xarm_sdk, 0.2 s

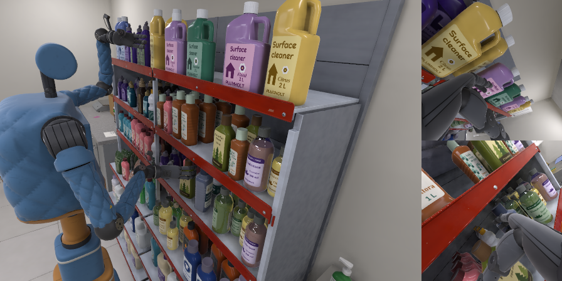R 513 -143 1247, 88 43 -17, 44 -90 0, 96, tips 17 -22 117, 30 118 116, 6 119 117, -19 119 114. L 379 136 1850, -9 -99 9, -97 11 23, 96, tips 17 13 122, 29 -106 123, 6 -107 125, -18 -107 121. Camera -11 -1023 1812, 57 73 -38, 80 -59 7
right.set_servo_cartesian([512.9, -143.2, 1247.0, -178.4, -80.2, 24.5])
right.set_gripper_position(850)
right.move_thumb(17.3, -22.5, 116.7)
right.move_index(30.4, 117.6, 116.0)
right.move_middle(5.6, 118.7, 117.3)
right.move_ring(-19.2, 118.7, 113.9)
left.set_servo_cartesian([379.0, 136.3, 1850.3, 69.3, -76.0, 14.7])
left.set_gripper_position(850)
left.move_thumb(16.8, 12.6, 122.0)
left.move_index(29.1, -106.0, 123.5)
left.move_middle(5.6, -106.9, 124.6)
left.move_ring(-18.0, -107.0, 121.0)

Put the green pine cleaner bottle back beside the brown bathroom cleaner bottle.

right.set_servo_cartesian([515.3, -144.4, 1245.7, -178.5, -80.2, 24.5])
right.move_thumb(17.0, -25.1, 115.9)
right.move_index(30.5, 118.2, 115.8)
right.move_ring(-19.0, 117.9, 114.3)
left.set_servo_cartesian([379.4, 136.3, 1850.2, 69.5, -75.9, 14.4])
